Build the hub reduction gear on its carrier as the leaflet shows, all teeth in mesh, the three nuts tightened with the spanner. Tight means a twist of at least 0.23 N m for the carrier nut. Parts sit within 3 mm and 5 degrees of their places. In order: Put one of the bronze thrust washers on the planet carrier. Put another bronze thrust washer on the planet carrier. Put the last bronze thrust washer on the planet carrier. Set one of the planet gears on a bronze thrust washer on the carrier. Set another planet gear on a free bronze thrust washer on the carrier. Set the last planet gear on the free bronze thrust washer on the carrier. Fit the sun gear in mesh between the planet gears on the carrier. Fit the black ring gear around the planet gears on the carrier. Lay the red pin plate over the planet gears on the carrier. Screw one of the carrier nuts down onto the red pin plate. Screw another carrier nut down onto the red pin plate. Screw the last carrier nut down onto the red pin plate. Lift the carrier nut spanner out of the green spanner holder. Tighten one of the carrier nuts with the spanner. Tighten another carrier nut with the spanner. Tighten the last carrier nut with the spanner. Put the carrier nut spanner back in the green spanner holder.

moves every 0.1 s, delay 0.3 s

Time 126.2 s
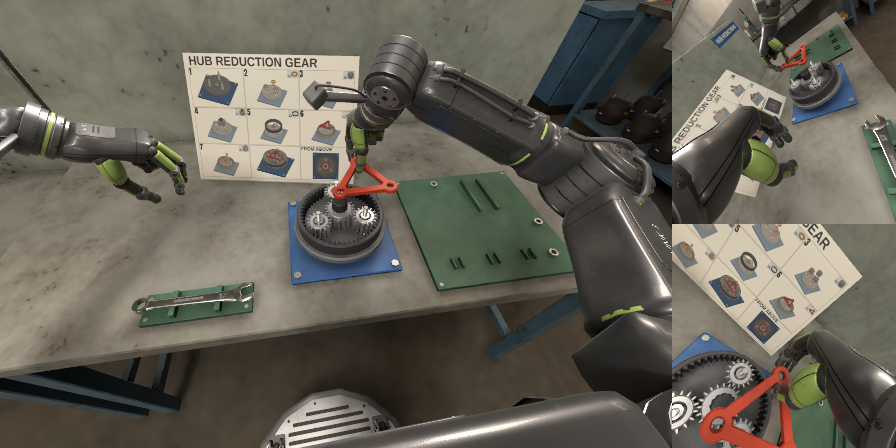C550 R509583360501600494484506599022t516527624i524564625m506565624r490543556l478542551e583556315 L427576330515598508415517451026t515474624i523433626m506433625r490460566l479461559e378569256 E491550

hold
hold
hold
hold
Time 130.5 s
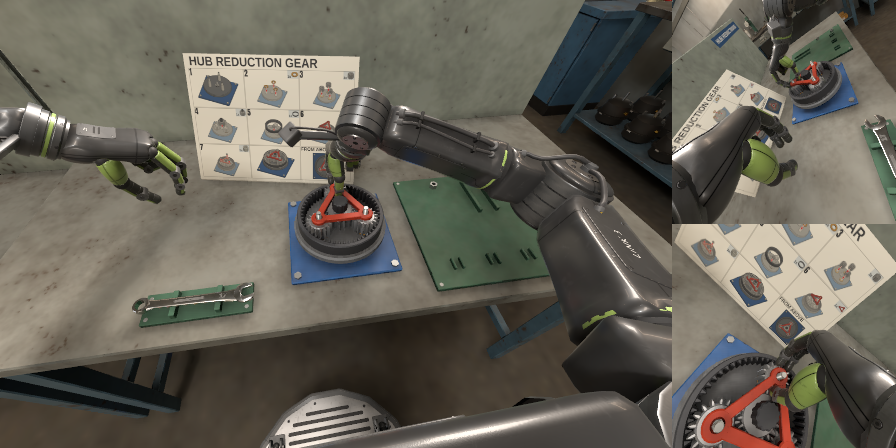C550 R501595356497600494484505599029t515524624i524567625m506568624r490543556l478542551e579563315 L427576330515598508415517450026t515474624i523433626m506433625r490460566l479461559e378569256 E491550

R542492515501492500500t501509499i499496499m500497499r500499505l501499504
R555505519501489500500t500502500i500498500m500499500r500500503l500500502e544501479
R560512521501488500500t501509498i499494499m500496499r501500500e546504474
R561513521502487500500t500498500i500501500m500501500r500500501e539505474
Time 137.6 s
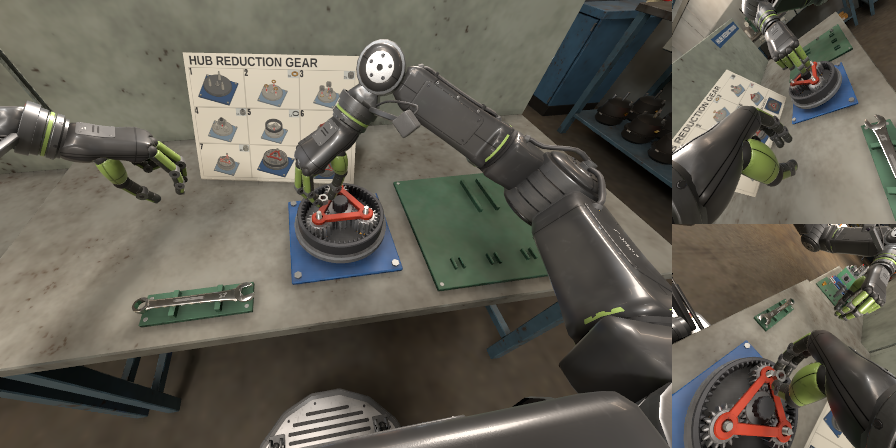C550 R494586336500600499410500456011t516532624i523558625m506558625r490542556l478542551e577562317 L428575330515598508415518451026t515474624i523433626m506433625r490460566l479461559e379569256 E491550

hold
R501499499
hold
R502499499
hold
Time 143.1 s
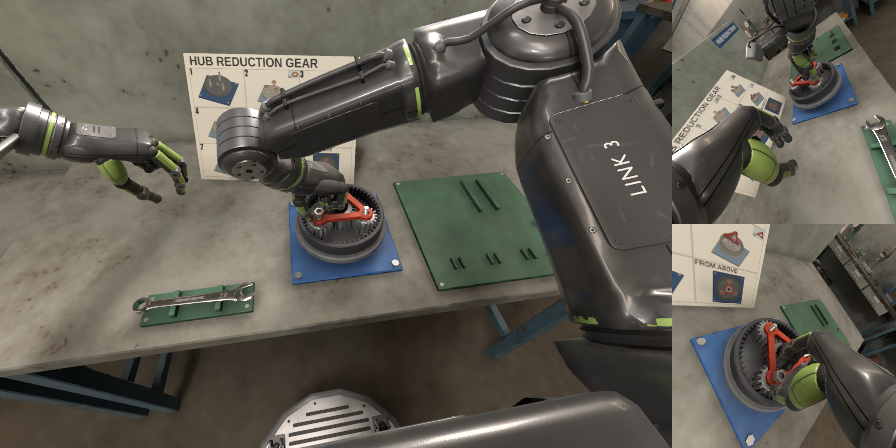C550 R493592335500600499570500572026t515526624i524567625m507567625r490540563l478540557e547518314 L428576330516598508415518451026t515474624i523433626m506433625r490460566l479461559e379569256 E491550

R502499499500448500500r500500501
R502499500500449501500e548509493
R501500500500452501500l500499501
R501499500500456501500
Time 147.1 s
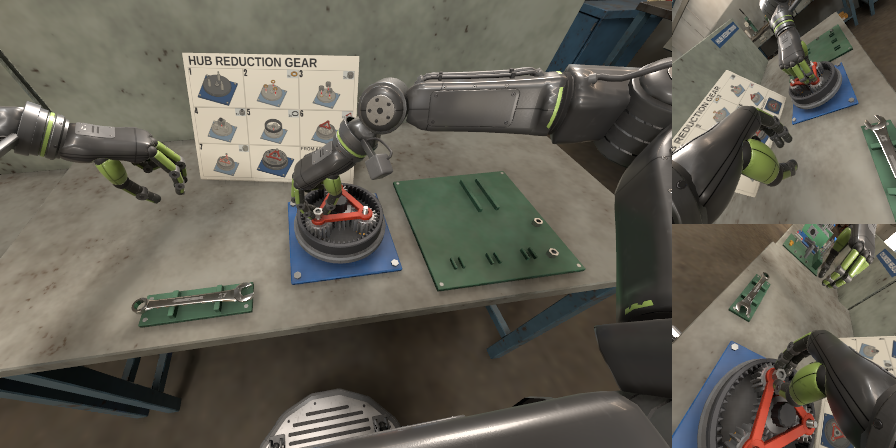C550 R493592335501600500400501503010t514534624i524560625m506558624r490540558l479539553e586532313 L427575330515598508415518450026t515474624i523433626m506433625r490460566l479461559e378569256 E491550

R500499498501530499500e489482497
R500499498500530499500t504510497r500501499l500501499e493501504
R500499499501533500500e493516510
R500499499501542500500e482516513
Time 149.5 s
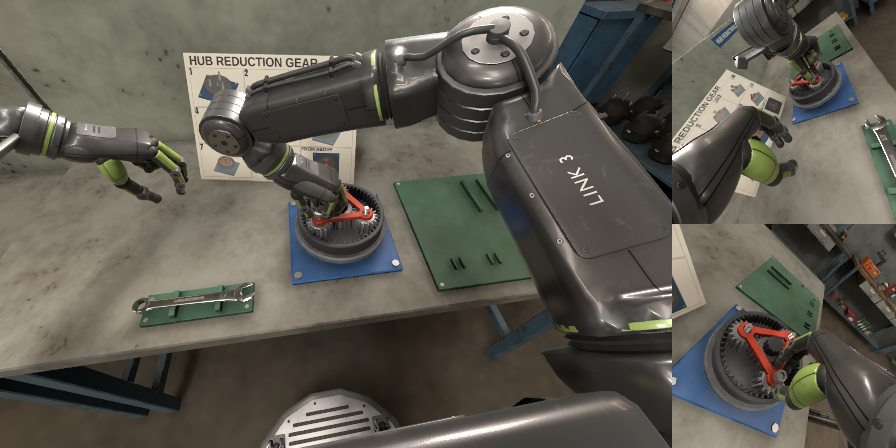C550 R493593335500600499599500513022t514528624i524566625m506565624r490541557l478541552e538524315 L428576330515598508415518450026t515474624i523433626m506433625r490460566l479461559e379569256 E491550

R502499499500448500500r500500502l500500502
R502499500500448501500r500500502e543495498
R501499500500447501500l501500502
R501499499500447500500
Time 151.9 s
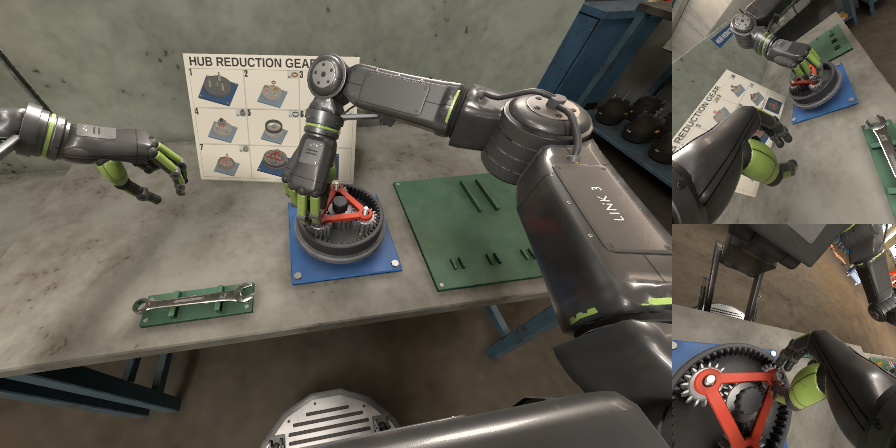C550 R493593334499600499472499404026t515526624i524567625m506568625r490540566l479539560e561544320 L427576330515598508415517450026t515474624i523433626m506433625r490460566l479461559e378570256 E491550

R503499500501501499500t500503500i500495500m500494500
R502499500500502500500t500503500i500495500m500495500
Rt500503500i500495500m500494500
Rt500504500i500495500m500499499
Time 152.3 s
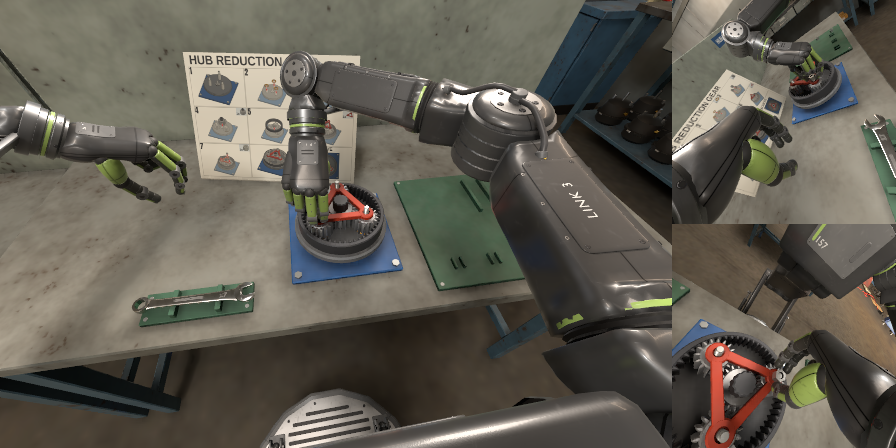C550 R493592334500600500502500400017t515530624i524563625m506562625r490540566l479539560e551542320 L428575330515598508415518451026t515474624i523433626m506433625r490460566l479461559e379569256 E491550

Rt500499500
Rt500504499i499498499m500496498
R501500499501509500500t500508498i498497499m499493498r500500497l500500498
R501500499501529499500i498497498l501500497
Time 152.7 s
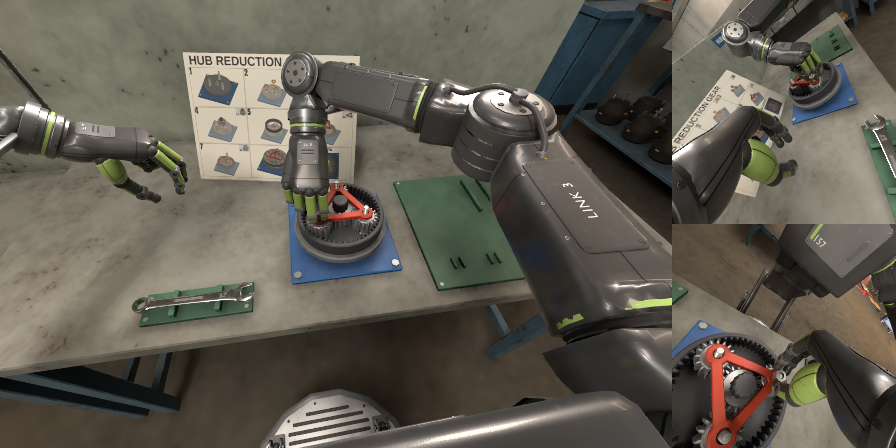C550 R493592335500600499500499400012t515532624i525558626m507560626r490540566l479539560e551543320 L428575330516598508415518451026t515474624i523433626m506433625r490460566l479461559e379569256 E491550

R501499500500546500500t500509497i499496498r500500497
R501499500499553500500t500510497i499495498m500494497r500500497l501501497e549498495
R501499500500554500500m500493497r500500497
R501499500500554500500r500500497l500500498
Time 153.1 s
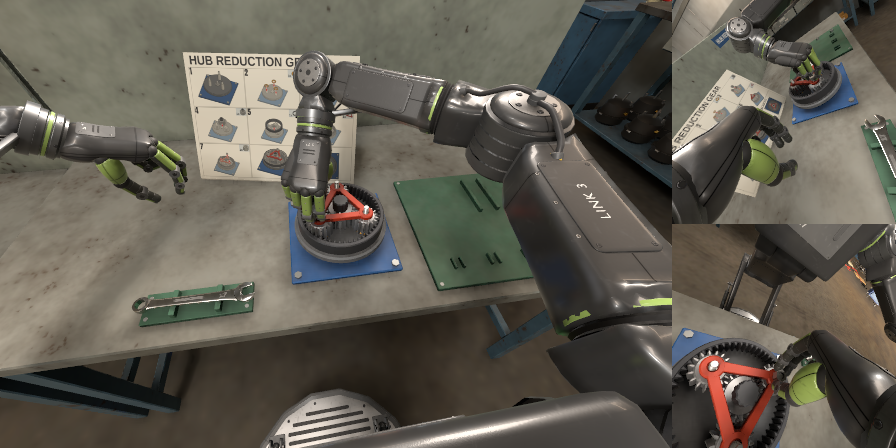C550 R493592335501600500472501404011t515533624i523558625m506559626r490540564l479539557e556543321 L428575330516598508415518450026t515474624i523433626m506433625r490460566l479461559e379569256 E491550

R501499500500553501500r500500497l500500498e543486486
R501499500500550501500l500500498e534475485
R501499500501545500500r500501497l500501498
R501499500501539500500e511467488
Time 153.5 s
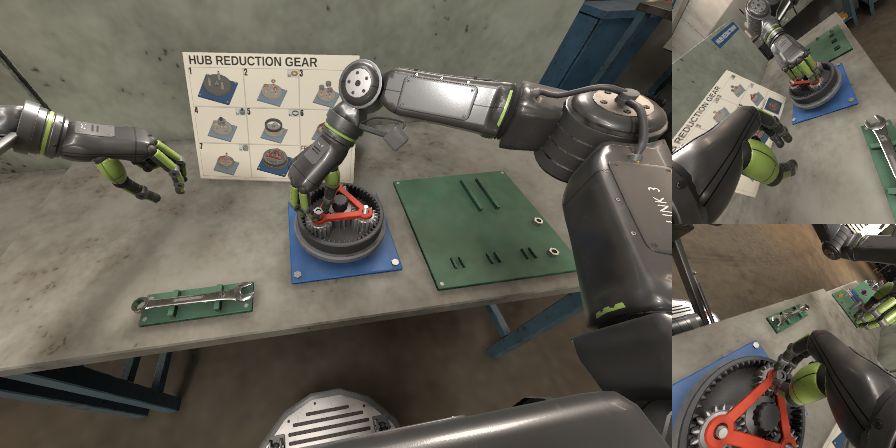C550 R493592335501600499412501453010t515533624i524558625m506559626r490540560l479540555e576541318 L427575330516598508415518451026t515474624i523433626m506433625r490460566l479461559e378569256 E491550

R501499500500534501500
R501499500500531501500r499501499l500501499
R501499500500531500500
R502500500500531499500t499506498i499497499m500496498r499501499l500501499e492486498
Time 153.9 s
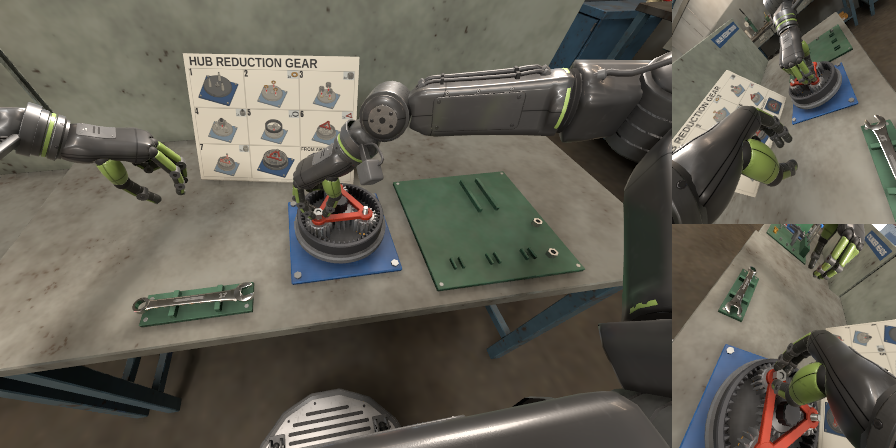C550 R493593335501600499401501515010t516533624i524558625m506559626r490541557l479540552e587529312 L427576330516598508415518450026t515474624i523433626m506433625r490460566l479461559e378569256 E491550

R502500499500531499500t499507498r500502499e495505504
R502500500500532500500t499508498i499496499m500495498e495516508
R502500500500539500500t500509498m500494498e485513511
R502499500500548500500t500510497i499495498
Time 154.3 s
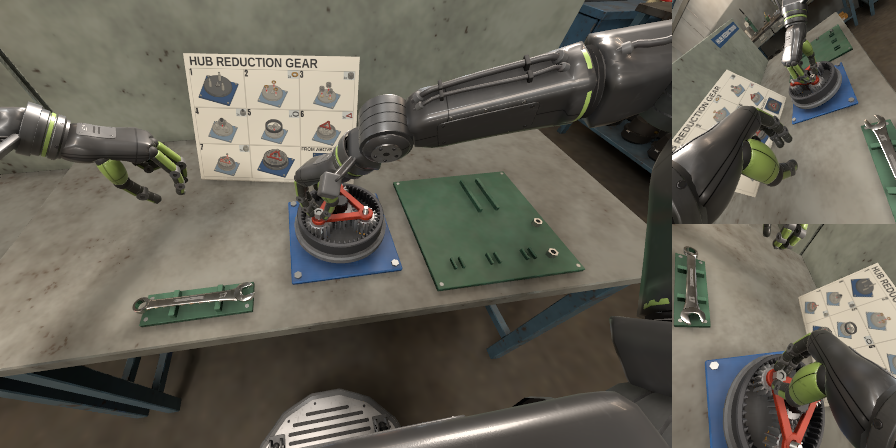C550 R493593335501600499418501558010t515533624i523558625m506559626r490542556l478542551e585519309 L427576330516598508415518451026t515474624i523433626m506433625r490460566l479461559e379569256 E491550

R501500500500553500500m500493498
R501500500501554499500e449492509
R502499499500554499500m500494498
R502499499500554499500e449497503
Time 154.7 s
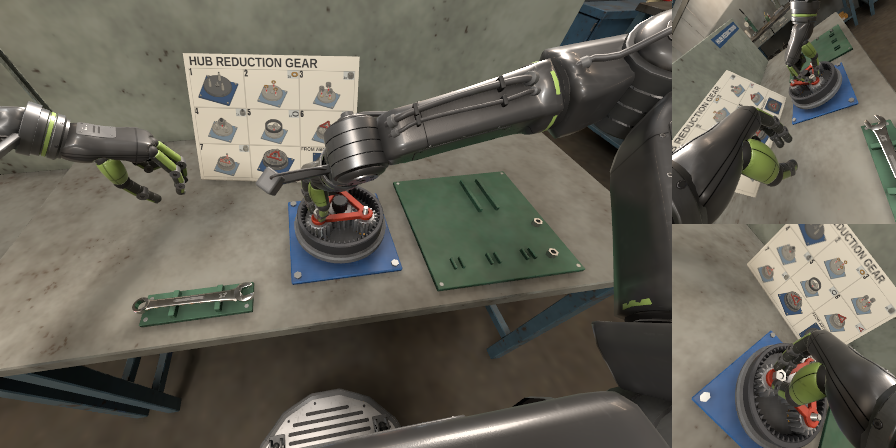C550 R492592335499600499468501595010t515533624i524558625m506559626r490543556l478542551e578523313 L427576330515598508415518451026t515474624i523433626m506433625r490460566l479461559e378569256 E491550

R502500499500554500500e453498500
R501499498501554500500
R501499498500553499500i500497499e461504497
R501500498500552499500e464497493
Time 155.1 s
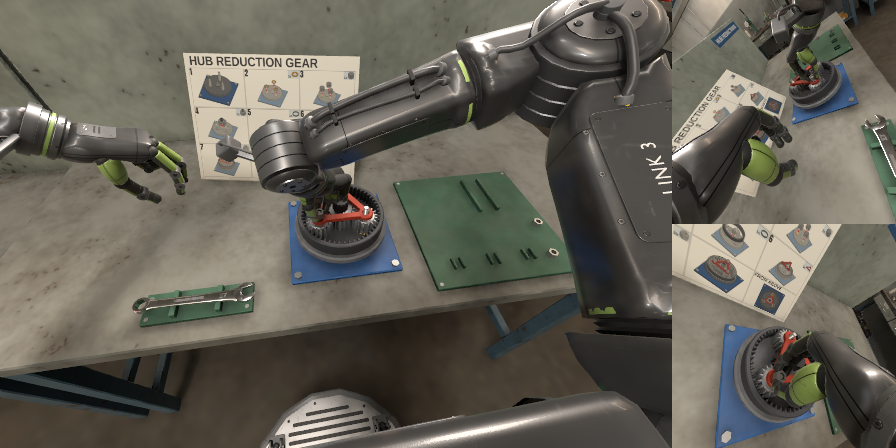C550 R493593335499600499547501588010t515532624i523557625m507558626r490543556l478542551e557521316 L428576330515598508415517450026t515474624i523433626m506433625r490460566l479461559e379569256 E491550

R501499498500550500500e470497493
R501499498500546500500e478501495
R501499499500534500500t500505499i499498500m499497499e483500495
Rt500499500i499500500m500499500
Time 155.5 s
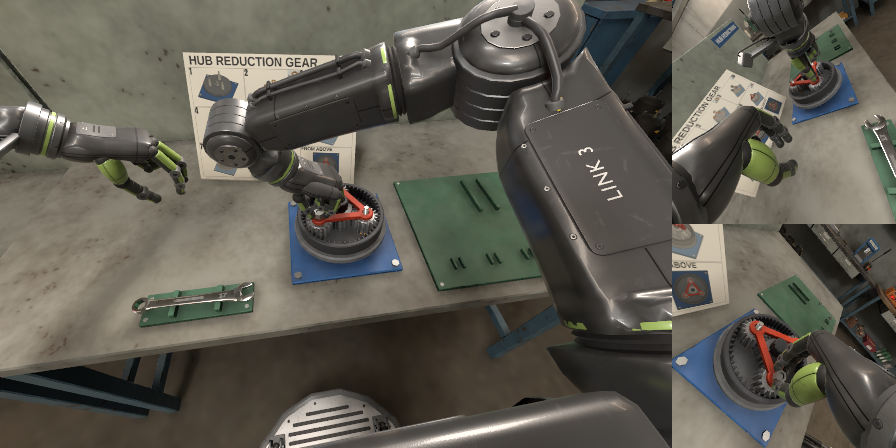C550 R493592335500600500593500537010t515532624i524557625m507559626r490543556l478542551e540521314 L428576330515598508415517451026t515474624i523433626m506433625r490460566l479461559e379569256 E491550

Rt500498500i500502500m500502500
R501500499500498501500t500496500i500504500m501504500e503505503
R501500499500486501500t500493500i500508500m500510499r500499502l500499501e509510507
R501499499500465500500t500495500i500509500r500500504l500499503
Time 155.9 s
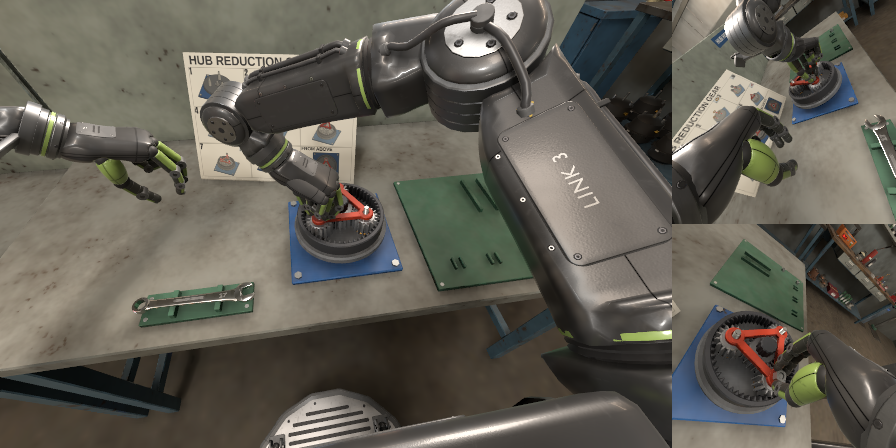C550 R493592335501600500599499489012t515531624i524558625m507560627r490543556l478542551e533520312 L428575330515598508415517451026t515474624i523433626m506433625r490460566l479461559e379569256 E491550

R502499500500451500500t500498500i500506500m499504499r500499505l500499503e517487499
R501498499500446500500i500502500r500497505l501499506
R502499499500446500500r500497504
R502499499500447501500m500499500r500498503l501499504
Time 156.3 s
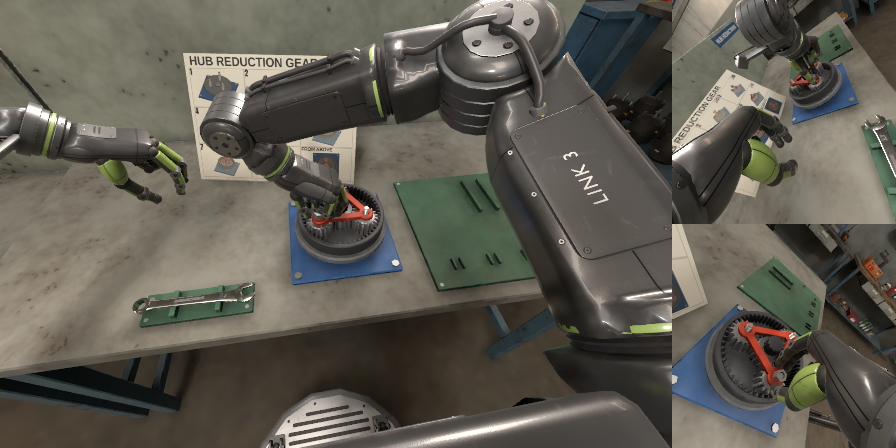C550 R493593334500600500597500524027t515525624i524567625m507569626r490543559l478541553e537522314 L428576330516598508415518450026t515474624i523433626m506433625r490460566l479461559e379569256 E491550

R501499500500446501500r500500502l500500502
R501500500500447500500r500500502l500500501
R501499500500447500500l500500501e548502497
R501499499500447500500
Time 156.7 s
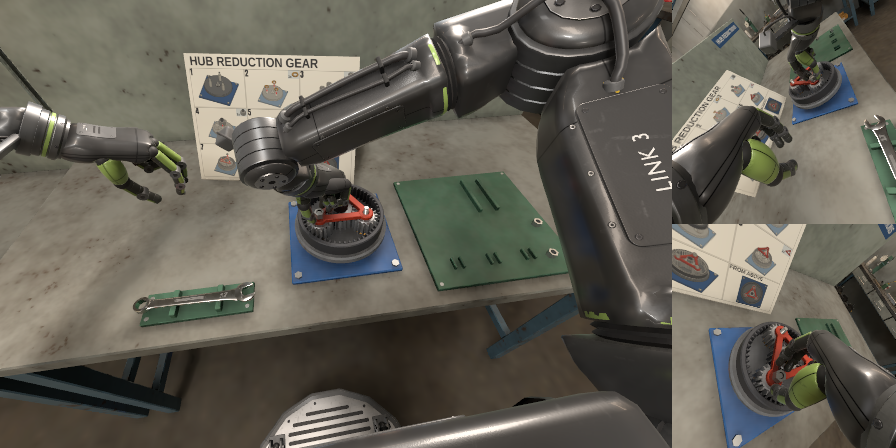C550 R493593335500600499549501587026t515526624i524567625m506567625r490540564l479539558e550516314 L428576330516598508415518450026t515474624i523433626m506433625r490460566l479461559e379569256 E491550

R501499499500448501500r500501501e549510494
R502499500500451501500
R502499500500454501500e533508492
R501500500499461500500
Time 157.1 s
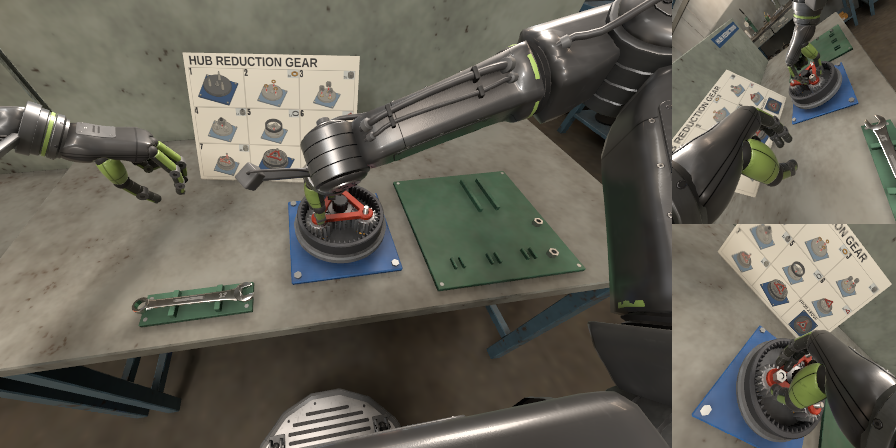C550 R493593334501600499471501596026t515526624i524567625m506567625r490540565l479539559e570517313 L428575330516598508415518451026t515474624i523433626m506433625r490460566l479461559e378569256 E491550

R501499501499465500500
R501498500499468501500
R501498500500468501500e507516503
R501499500500468501500
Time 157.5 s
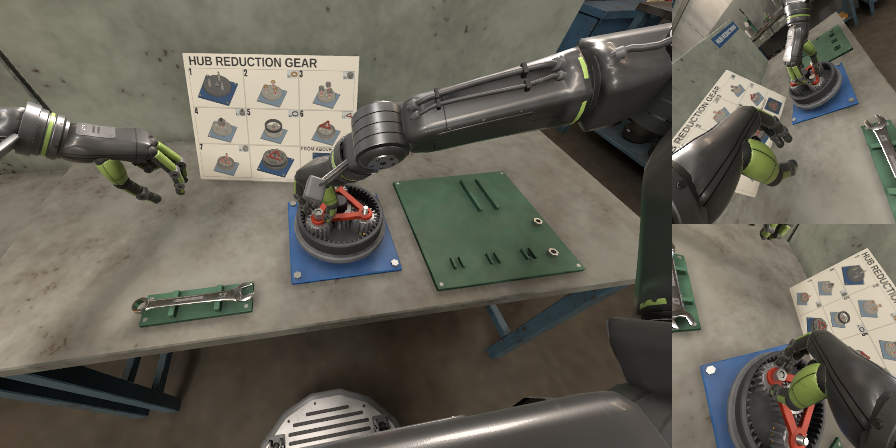C550 R493593334502600500419502558026t515526624i524567625m506567625r490540566l479539560e583520310 L427576330515598508415518450026t515474624i523433626m506433625r490460566l479461559e378569256 E491550

R501499500500468501500
R501500499500465500500
R501500499500458500500e483525512
R500499499500453500500
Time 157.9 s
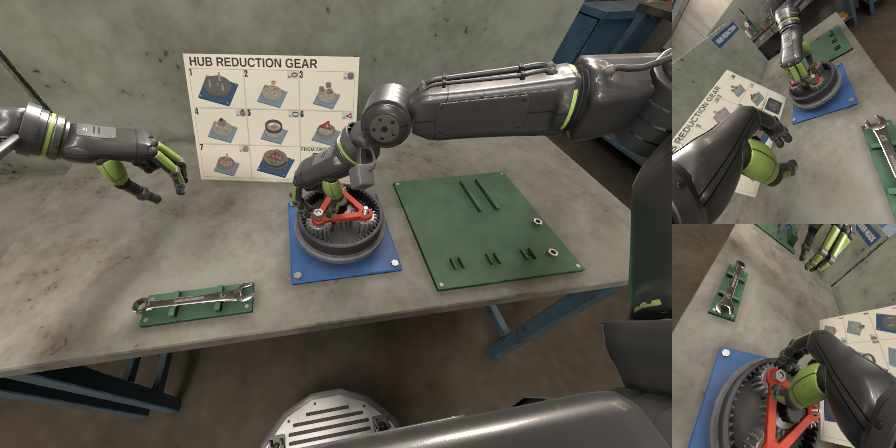C550 R493593335501600499401501515026t515526624i524567625m506567625r490540566l479539560e587527311 L427576330515598508415518450026t515474624i523433626m506433625r490460566l479461559e378569256 E491550

R500498499500449500500
R500499499500447500500e454515514
R500500499500446500500
R501500499500446500500e447504507
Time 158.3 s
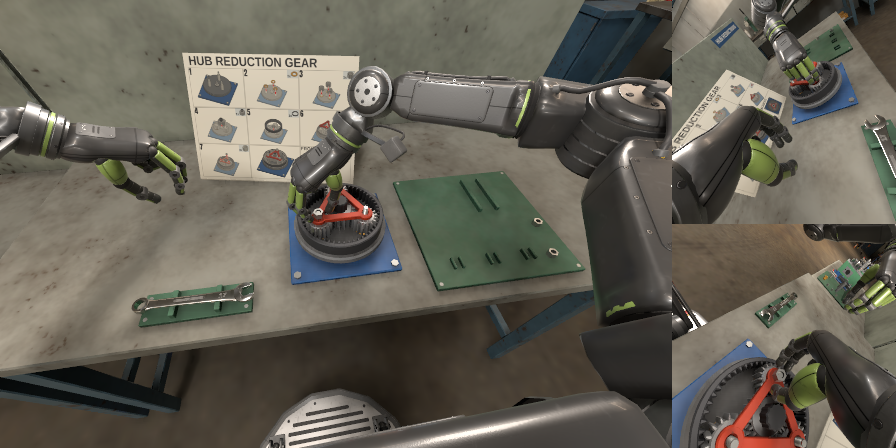C550 R493592335501600500412501452026t515526624i524567625m506567625r490541566l479539560e581538316 L427576330515598508415517450026t515474624i523433626m506433625r490460566l479461559e378569256 E491550

R501499498500446500500
R501499499501453499500t500504500i500496500m500495500e454498500
R501500499501474499500
Rt500504500i500495500m500495500
